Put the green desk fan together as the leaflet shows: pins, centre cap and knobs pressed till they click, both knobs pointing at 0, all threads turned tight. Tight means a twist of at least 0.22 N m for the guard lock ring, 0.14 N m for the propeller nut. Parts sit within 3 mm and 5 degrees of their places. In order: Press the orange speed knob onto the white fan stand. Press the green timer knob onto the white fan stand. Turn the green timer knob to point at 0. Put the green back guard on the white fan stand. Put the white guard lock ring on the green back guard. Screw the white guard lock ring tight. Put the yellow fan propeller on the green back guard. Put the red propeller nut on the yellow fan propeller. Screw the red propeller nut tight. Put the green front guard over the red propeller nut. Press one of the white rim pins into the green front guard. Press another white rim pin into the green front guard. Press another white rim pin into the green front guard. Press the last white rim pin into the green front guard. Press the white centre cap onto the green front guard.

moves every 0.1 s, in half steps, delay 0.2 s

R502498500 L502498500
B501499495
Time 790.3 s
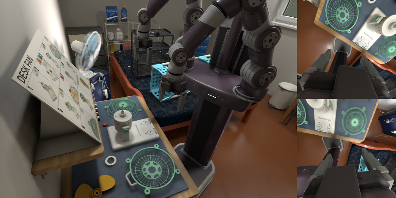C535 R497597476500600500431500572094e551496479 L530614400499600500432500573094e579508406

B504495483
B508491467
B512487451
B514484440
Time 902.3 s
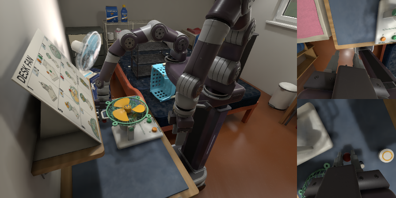C535 R444677437503593462401499490026e478567472 L534622358500600500494500600045e561508387

R538390538500494496500
R551392530500488496500
R563396521502476498500
R576400507502464498500
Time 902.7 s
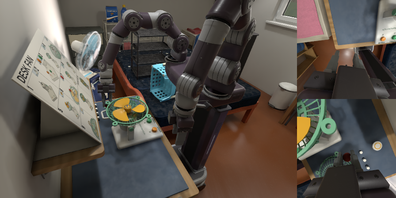C535 R451651445504593462401499486026e486539479 L534622358500600500494500600045e561508387

R585410490500454496500
R589420472500448496500
R584436450500446496500
R575448429500446498500
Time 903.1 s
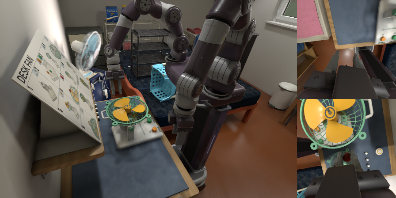C535 R466633444513593465408499461026e495525480 L534622358500600500494500600045e561508387

R560464415500452498500
R542480412500460498500
R526496421498472498500
R513506435498482500500
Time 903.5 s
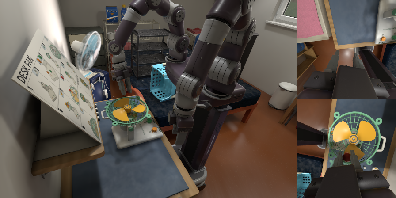C535 R481624426527593475431500428026e505520469 L534622358500600500494500600045e561508387

R504514458498490500500
R501516478
R500510492
R502504498
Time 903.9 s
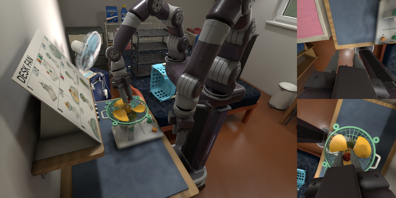C535 R483626416529593477437501422026e504524462 L534622358500600500494500600045e561508387

hold
hold
hold
hold
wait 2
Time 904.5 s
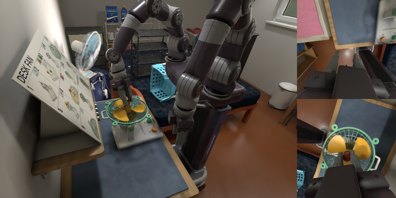C535 R483627415529593477437500422026e504525461 L534622358500600500494500600045e561508387

hold
R500498504
hold
hold
R502498502
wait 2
R502502500
R504506500
R502506500
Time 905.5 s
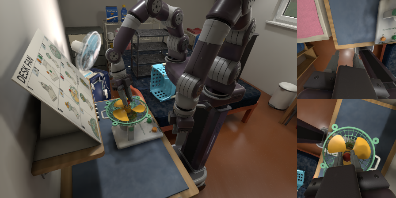C535 R483627415529593477437500422026e504525461 L534622358500600500494500600045e561508387

R502504502
R502504502
R502504502
R502504502
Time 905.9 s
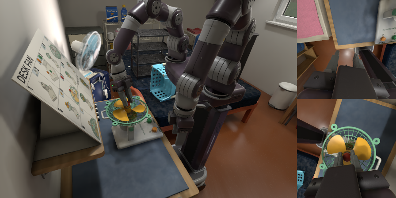C535 R483629415529593477437500422026e503526461 L534622358500600500494500600045e561508387

R502504502
R502504502
R502498502
hold
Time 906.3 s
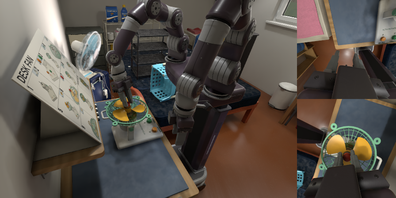C535 R483630415529593477437500422026e503526461 L534622358500600500494500600045e561508387

hold
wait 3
R502498502500500500517
hold
hold
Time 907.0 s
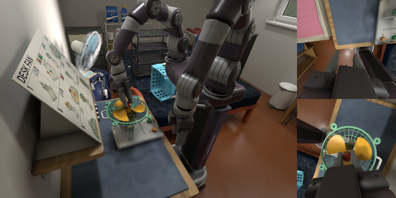C535 R483630415529593477437500422031e503526461 L534622358500600500494500600045e561508387

hold
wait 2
R500500504506470510500
R500502506511442521497
R498504506511432525500
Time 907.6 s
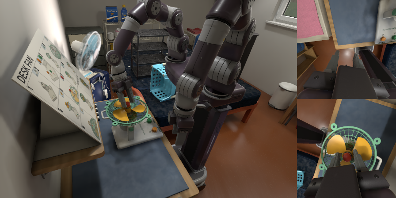C535 R483630415528594481444500417043e504527460 L534622358500600500494500600045e561508387

R496502504509430526500
R496502506505430528500
R496502506501430528500
R496502504499432524500
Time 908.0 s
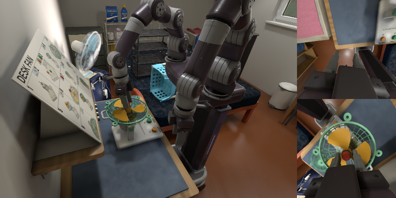C535 R482631416517599497487500401040e507527456 L534622358500600500494500600045e561508387

R496502502497432518500
R498502502498432510500
R500498502498436504500
R502498502498460500500
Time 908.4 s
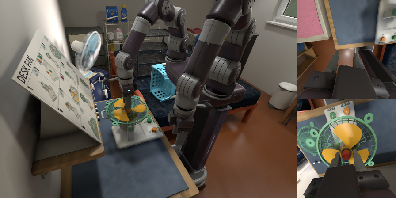C535 R481632416501600501544500410040e512525454 L534622358500600500494500600045e561508387

R502498502
hold
hold
hold
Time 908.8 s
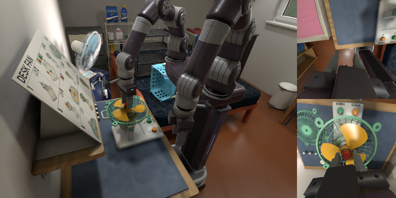C535 R481632416501600500560500420040e512525454 L534622358500600500494500600045e561508387

hold
hold
R502498504500500502500
R504498504500500502481
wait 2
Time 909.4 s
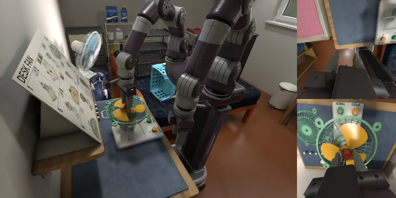C535 R481631416500600500559500419040e512524455 L534622358500600500494500600045e561508387

hold
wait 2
R504498502500514500500
R504498502500538500500
R502498502500566500500
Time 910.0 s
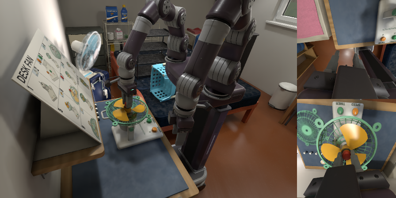C535 R481631416500600500559500419027e512524455 L534622358500600500494500600045e561508387

R502500502500592500500
R502500502500606500500
R502498502500610500500
R502498502500610500500
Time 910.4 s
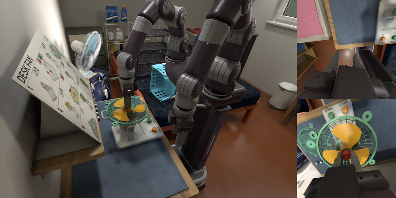C535 R481631416500600500517500401027e512524455 L534622358500600500494500600045e561508387

R502498502500610500500
R502498502500610500500
R502498502500608500500
R502498502502608500500
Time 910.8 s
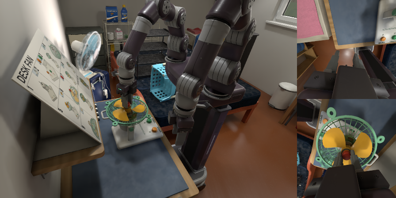C535 R481632416500600500439500421027e512524455 L534622358500600500494500600045e561508387

R502498500502610500500
R502498500500610502500
R502500502500610502500
R502500502500610500500
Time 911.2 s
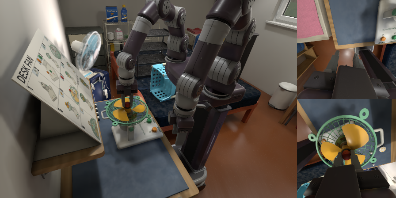C535 R481632416500600501400500491027e512524454 L534622358500600500494500600045e561508387

R500500502500610500500
R500498502500610502500
R500498502500610502500
R500498502500610502500
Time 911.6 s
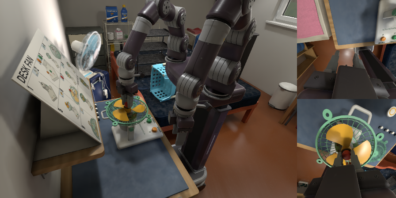C535 R481632416501600500426500568027e512524455 L534622358500600500494500600045e561508387

R500500502500610502500
R500498502500610500500
R502498502500610500500
R502498502500608500500
